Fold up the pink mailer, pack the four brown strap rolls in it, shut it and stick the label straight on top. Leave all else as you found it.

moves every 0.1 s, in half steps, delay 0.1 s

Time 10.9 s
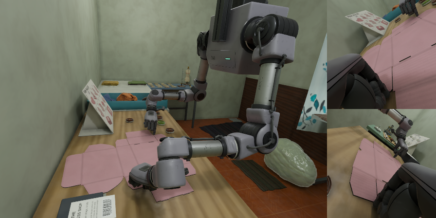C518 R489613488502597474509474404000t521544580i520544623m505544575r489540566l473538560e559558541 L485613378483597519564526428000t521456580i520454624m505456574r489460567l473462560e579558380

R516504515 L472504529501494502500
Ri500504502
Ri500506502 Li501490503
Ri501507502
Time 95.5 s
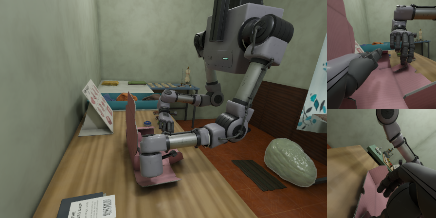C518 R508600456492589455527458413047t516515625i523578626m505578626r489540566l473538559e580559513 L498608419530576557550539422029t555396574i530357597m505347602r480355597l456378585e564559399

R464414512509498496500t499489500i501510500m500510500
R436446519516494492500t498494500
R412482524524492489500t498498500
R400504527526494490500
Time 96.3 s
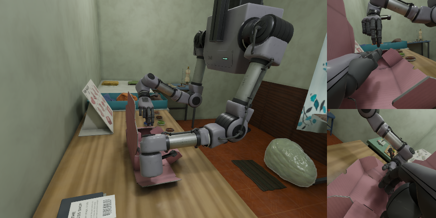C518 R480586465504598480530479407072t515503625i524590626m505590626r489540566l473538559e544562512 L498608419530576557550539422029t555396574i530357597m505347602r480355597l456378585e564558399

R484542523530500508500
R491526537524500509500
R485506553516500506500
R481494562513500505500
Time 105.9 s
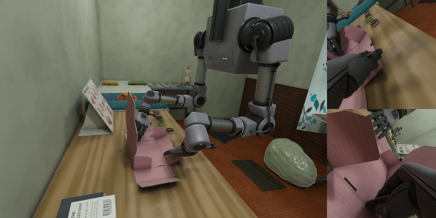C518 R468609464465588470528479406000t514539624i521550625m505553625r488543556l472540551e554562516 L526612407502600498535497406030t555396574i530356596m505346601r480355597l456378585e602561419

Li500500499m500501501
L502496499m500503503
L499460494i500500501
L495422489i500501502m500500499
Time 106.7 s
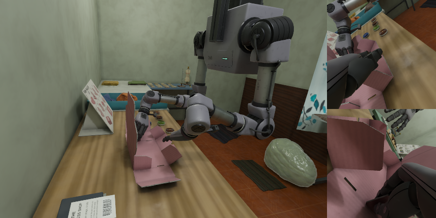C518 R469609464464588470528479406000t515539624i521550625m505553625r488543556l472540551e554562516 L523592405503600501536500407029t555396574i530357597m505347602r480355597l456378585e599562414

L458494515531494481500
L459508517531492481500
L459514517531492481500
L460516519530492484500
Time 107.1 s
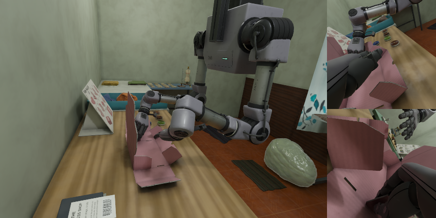C518 R468609464464588470528479406000t515539624i521550625m505553625r488543556l472540551e554562516 L515591409516596522541514410029t555396574i530357597m505347602r480355597l456378585e589562405

L460516519530492484500
L461516520532492483500
L460514519530492484500
L462516518530492484500
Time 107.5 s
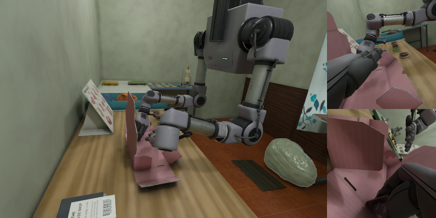C518 R468609464464588470528479406000t515539624i521550625m505553625r488543556l472540551e554562516 L506594414526586544549528417029t555396574i530357597m505347602r480355597l456378585e579561400

L460516519530492484500
L464516517528492485500
L479510512517494490500
L494504505
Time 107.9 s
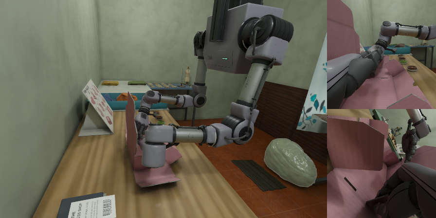C518 R468609464464588470528479406000t515539624i521550625m505553625r488543556l472540551e554562516 L498596418532571562557538427029t555396574i530357597m505347602r480355597l456378585e569559397

hold
hold
hold
L505524502
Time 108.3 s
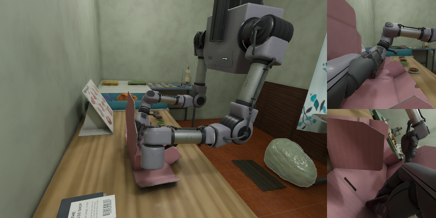C518 R468609464464588470528479406000t515539624i521550625m505553625r488543556l472540551e554562516 L498596418532571563558538428029t555396574i530357597m505347602r480355597l456378585e568559397

L507548506500502500500
L508554507
L505546506
L503536507
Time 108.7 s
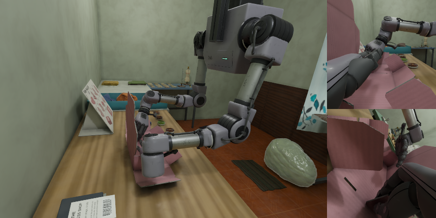C518 R468609464464588470528479406000t515539624i521550625m505553625r488543556l472540551e554562516 L499605419533570563557538427029t555396574i530357597m505347602r480355597l456378585e566559398

L503530507
L508526507
hold
hold
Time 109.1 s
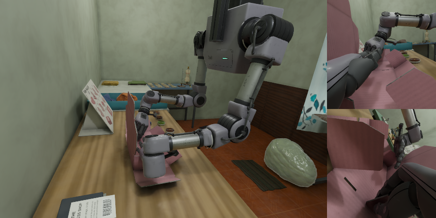C518 R468609464464588470528479406000t515539624i521550625m505552625r488543556l472540551e554562517 L498607419528575560555539426029t555396574i530357597m505347602r480355597l456378585e567559399

hold
Rt506521491i499487494m500489494
R505508502t502507497i500496498m500496498
Rt500499500i500501500m500501500
R505506502
R504504503t501500500i500501500m500501500
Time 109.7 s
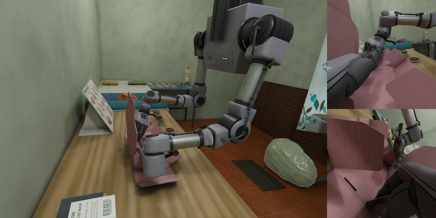C518 R469609464465589470528479406000t514537624i521551625m505554625r488543556l472540551e554562516 L498608419527575560555539426029t555396574i530357597m505347602r480355597l456378585e567559400

R504494503t501500500i500501500m500501500
R509462505t501498500i500503500m500503500
R516426506t501493500i501509500m500507500r500499503l500499502
R529414511502500495500t500489500i501512500m500510500r500498506l501498505
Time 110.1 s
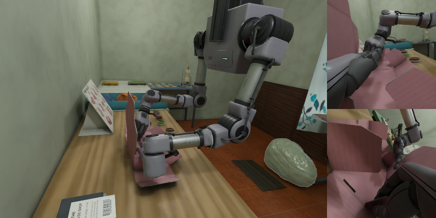C518 R469606464465589470528479406003t515536624i521553625m505555625r488543556l472540551e555562517 L498608419527575560555539426029t555396574i530357597m505347602r480355597l456378585e567559400

R545424516503498488500t500488500i501514500m500512500r500497507l501498506
R562442524506496480500i501510500m500509500r500499506l500499505
R575462529506494475500t500497500r500500504l500500504
R573490528507494477500r500500503
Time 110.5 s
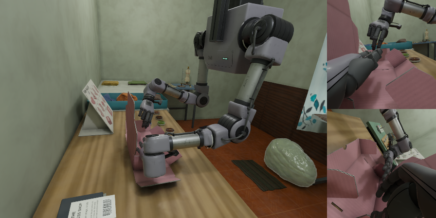C518 R478590467472592472528479406028t515524624i522567625m505568625r489540563l473538557e559562518 L498608419527575560555539426029t555396574i530357597m505347602r480355597l456378585e567559399

R558514524507496481500
R533536513503498488500
R514548507
R504534503
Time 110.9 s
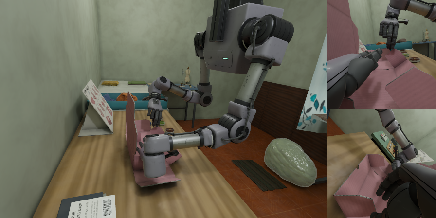C518 R491591472485596475527479406031t515524624i523570625m505570625r489540566l473538559e565561522 L498608419527575560555539426029t555396574i530357597m505347602r480355597l456378585e567559399

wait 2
R501500502
Rt500501500m500499500
R501502502t500504500i500496500m500496500
hold
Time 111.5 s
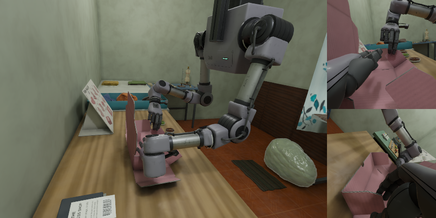C518 R491596472486596475528479406030t515524624i523569625m505569625r489540566l473538559e566561523 L498608419527575560555539426029t555396574i530357597m505347602r480355597l456378585e567559399

R501504502t500504500m500496500
R501504502t500503500i500496500m500495500
R501504502t500503500i500496500
Rt500503500m500495500
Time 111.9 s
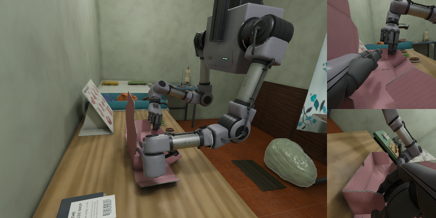C518 R491596472486596475527479406021t515528624i522565625m505564625r489540566l473538559e566561523 L498608419527575560555539426029t555396574i530357597m505347602r480355597l456378585e567559399

R502502504t500503500i500496500m500495500
R502504504t500503500i500496500m500495500
Rt500503500i500496500m500495500
R501504502t500503500i500496500m500495500
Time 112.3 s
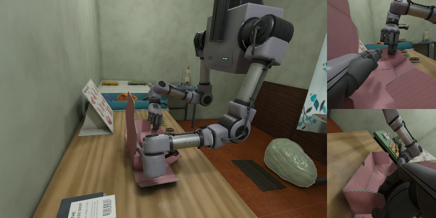C518 R491597472486596474527479406011t515532624i522560625m505557625r489540566l473538559e566561523 L498608419527575560555539426029t555396574i530357597m505347602r480355597l456378585e567559399

R501504502t500504500i500496500m500495500
R500504500501498497500i500496500m500495500
R490504493503496488500t500504500i500495500
R479504488507496477500t500499500i500495500m500499500
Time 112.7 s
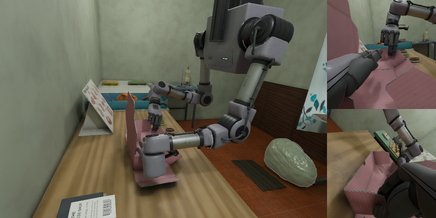C518 R491597472487596475528479406003t515535624i521556625m505552625r489540566l473538559e565561523 L498608419527575560555539426029t555396574i530357597m505347602r480355597l456378585e567559399

R471506485511494471500t500503499i500499499m500498498 L509518505
R473508489510494469500t501511496i500497498m500494496r500501498l500500498
R472508491508494470500t502519493i500494496m500491495r500500497
R470510492509494472500t502520492i499493497m500490495l500500497
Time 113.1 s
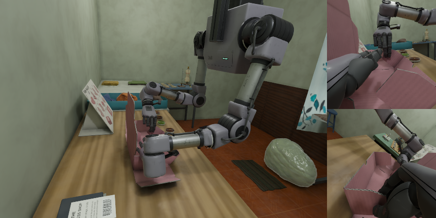C518 R486599469506598480528479406000t515536624i521552624m505552625r489540566l473538559e551562517 L498608419527575560555539426029t555396574i530357597m505347602r480355597l456378585e567559399

R469516490506496480500r500500497
R469520490503498488500t502518493m500489494r500500497l500500498
R472526493l500500498
R477528493t502517494r500500497l500500498 L509518505508502485500
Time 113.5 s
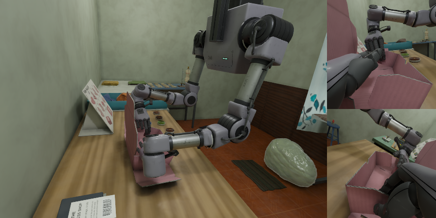C518 R481602467522596485528479406000t515539623i521551624m505552626r489540562l473538556e538561513 L498608419527575560555539426029t555396574i530357597m505347602r480355597l456378585e567559399

R487518495501500502500 L507522506506502495500
R495508498t502516494i499493497m500488493r500501497l500501498 L503526507504502503500
L502528508500502509500
L502526508499502512500
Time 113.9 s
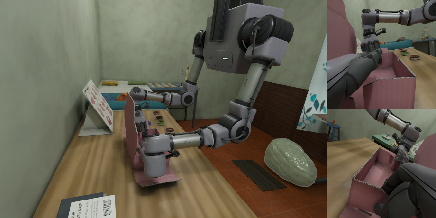C518 R477605466523596486528479406000t515539623i521552624m505552626r488540558l473538554e534560511 L497609419523578558552541425029t555396574i530357597m505347602r480355597l456378585e568559400

Rm500487493r500501499l500501498 L502526508499502512500
L499524507498502514500
L499524507498500514500
Rr500501499l500501499 L499524507497500517500
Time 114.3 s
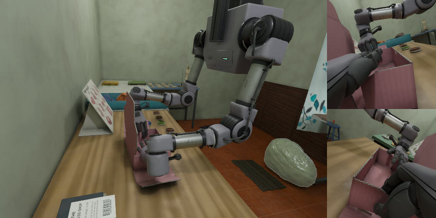C518 R477605466523596486528479406000t515539623i521552624m505552626r488542557l472540551e534560511 L495612420510584553545544422029t555396574i530357597m505347602r480355597l456378585e570560402

L498522505495502518500t502500500
L501524506495502518500
L507524506499500512500t499500500
Lt500500501
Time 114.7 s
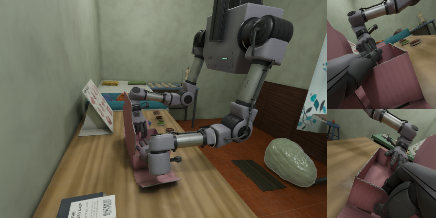C518 R477605466523596486528479406000t515539623i521552624m505552626r488543556l472541550e534560511 L492614420497587549538546420029t556396574i530357597m505347602r480355597l456378585e572561404

hold
hold
hold
Lt502501501
R510500502 Lt503502501
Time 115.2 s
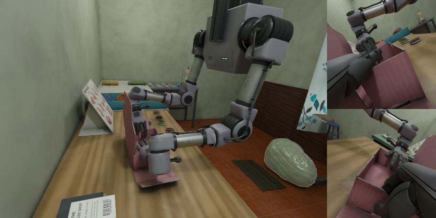C518 R477605466522596485528479406000t515539623i521551624m505552626r488543556l472541550e534560511 L492614420497588548538546419028t554395574i530357597m505347602r480355597l456378585e571561404

hold
Lt502502501
Lt500500501
Lt499500501
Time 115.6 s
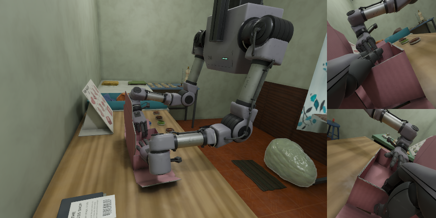C518 R477605466522597485528479406000t515539623i521551624m505552626r488543556l472541550e535560511 L492614420497588548538546419030t556397575i530357597m505347602r480355597l456378585e572561404

Rt502513495i500494497m500489493
Rt501505499i500498499m500496498 Lt503501500
Rt500499500i500501500m500501500 L515520504
R503498501 Lt504502500
R503496501i500501500m500501500 Lt504502500
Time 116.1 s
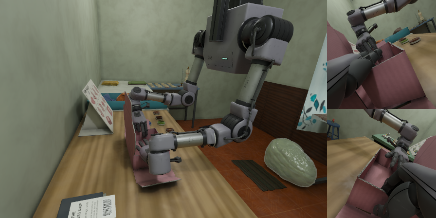C518 R477605466522596485528479406001t514536624i521552624m505553626r488543556l472541550e535560511 L492614420497588548538546419029t555396575i530357597m505347602r480355597l456378585e572561404

Rt500500499i500501500m500501500
R505494502t500498500i500503500m500503500
R505464502t500493500i501507500m500507499r500499502l500499502
R504430505t500490501i501511501m500512499r500499505l501498505
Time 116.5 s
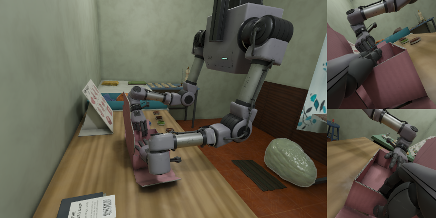C518 R477603466522596485528479406004t514535623i521554624m505555626r488543556l472541550e535560511 L492614420497588548538545419029t555396574i530357597m505347602r480355597l456378585e571561404

R494416520499500503500t501488500i501513501m500514499r500499505l501498506
R484426541497500508500t501488501i501514501m500513500r500499506l501498506
R472448562496500511500t500488500i501513500m500512500r500499505l500499504
R462466575495500513500t500491500i501510500m500509500r500499504
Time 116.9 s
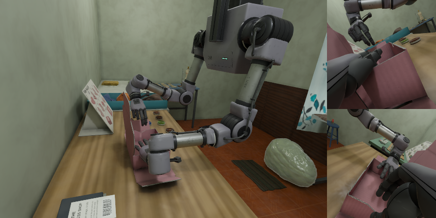C518 R474587471518597484529480406034t515521624i523570625m505571625r489541562l473538557e533560516 L492614420497588548538545419029t555396574i530357597m505347602r480355597l456378585e571561404

R459478583493500514500t500495500m500505500r500499503l500500502
R460486585493500514500t500499500l500500501
R464504588493500508500 Lt503501500
R469522590492500502500
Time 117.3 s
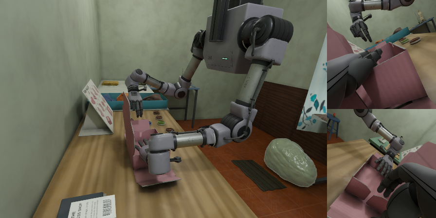C518 R464583488508598480531479407047t515515624i523578625m505578625r489540566l473538559e527555538 L492614420497588548538545419029t555396574i530357597m505347602r480355597l456378585e571561404

R473532588493500499500 Lt504501500
R475534584493500499500
R484522556495500498500
R497510521 Lt504502500
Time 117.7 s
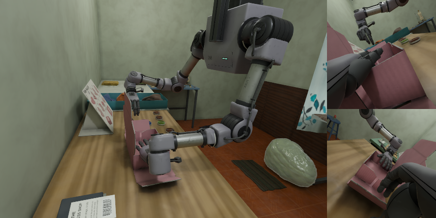C518 R458589506509596474531473409047t515516624i523578625m505578625r489540566l473538559e522546554 L492614420496588548537546419029t557396574i530357597m505347602r480355597l456378585e572561404

L515518504503500501500t502501500
L515518504
hold
Lt502501501
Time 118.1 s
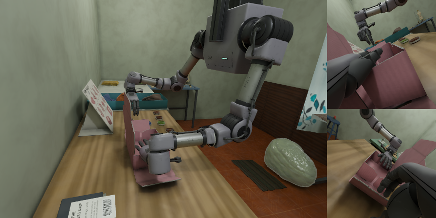C518 R457589506509596474531473409047t515516624i523578625m505578625r489540566l473538559e521546554 L492614420497588547537545419029t556396574i530357597m505347602r480355597l456378585e571561404

R505506502
R505532502489500496500
R504560500479500492500
R508574494473500490500 Lt504502500
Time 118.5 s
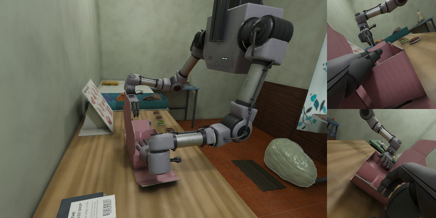C518 R457593506510595469530467410047t515516624i523578625m505578625r489540566l473538559e521547553 L492614420497588547537545419029t555396575i530357597m505347602r480355597l456378585e571561404

R510572489471500489500 Lt504502500
R517552470469500490500
R522530452466500489500
R525518444466500489500
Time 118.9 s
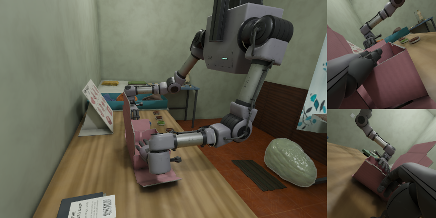C518 R459605501517584449527446420047t515516624i523578625m505578625r489540566l473538559e516548546 L492614420496588547537545419029t555396574i530357597m505347602r480355597l456378585e571561404

R524514442465500487500 Lt503501500
R524510442471500489500
R523504441476500491500
R524492447481500493500
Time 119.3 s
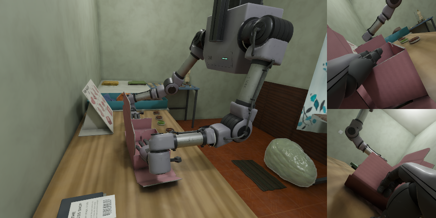C518 R464606488523568431522427435046t515516624i523577625m505577625r489540566l473538559e512549536 L492614420496588547537545419029t556396574i530357597m505347602r480355597l456378585e572561404

R523484450484500494500
R519472460489500494500i500502501
R516464468489500496500
R512458474490500498500i500501501 Lt501501501
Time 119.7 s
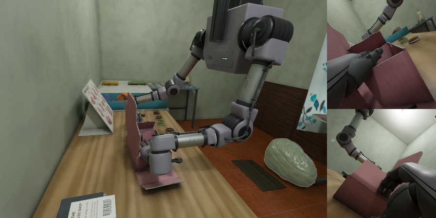C518 R467601478526559423519419444047t515516624i523577625m505578625r489540566l473538559e514551533 L493615420496588547537545419029t557396574i530357597m505347602r480355597l456378585e572561404

R511458473492500497500 Lt501501501
R516468464499500498500 Lt500500501
R519476456505500502500
R518488458518500505500
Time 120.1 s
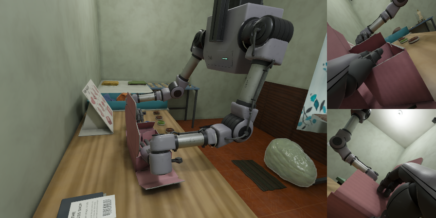C518 R470593471526556422518417447047t515515624i523578626m505578625r489540566l473538559e520554534 L493615420496588547537545419030t557397575i530357597m505347602r480355597l456378585e572561404

R514498465528500509500 Lt498499500
R510506475534500511500 Lt497499500
R509510481535500513500 Lt497499500
R507510486536500512500
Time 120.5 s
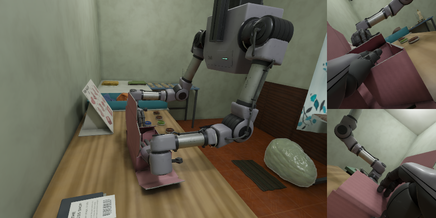C518 R472593465522573435523432431048t515515624i523578626m505578625r489540566l473538559e528557531 L493615420495588547537546419028t553395575i530357597m505347602r480355597l456378585e572561404

R507512488535500513500t501501500 Lt504501499
R506508493521502508500 Lt505502499
Lt506502499
R503502501503500501500
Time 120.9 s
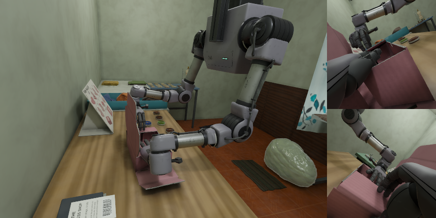C518 R473595463516586451527448419047t515515624i523578626m505578625r489540566l473538559e532559525 L492615420495588547537545419028t554395574i530357597m505347602r480355597l456378585e572561404

Rt500502501 Lt504502500
Lt504502501
hold
Rt500502500 Lt505502501
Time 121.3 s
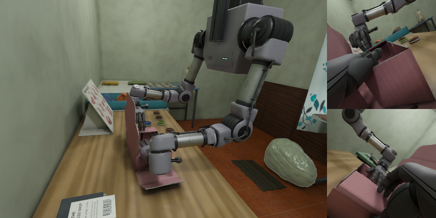C518 R472595464516586451528449419047t515516625i523578626m505578625r489540566l473538559e532559525 L492615420496588547537545419029t557397574i530357597m505347602r480355597l456378585e572561404

R502502499 Lt502501500
Rt500502499 Lt500500501
Lt500500501
Lt498500500
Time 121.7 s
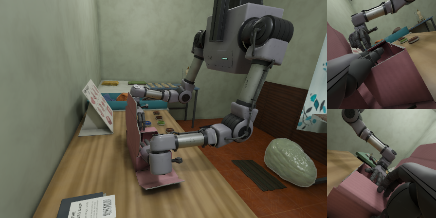C518 R472595463516586451528449419047t515516625i523578626m505578625r489540566l473538559e532559525 L493615420495588547537545419030t558397575i530357597m505347602r480355597l456378585e572561404

hold
R502502499 Lt498499500
Lt498499500
Rt499501500 Lt494498500
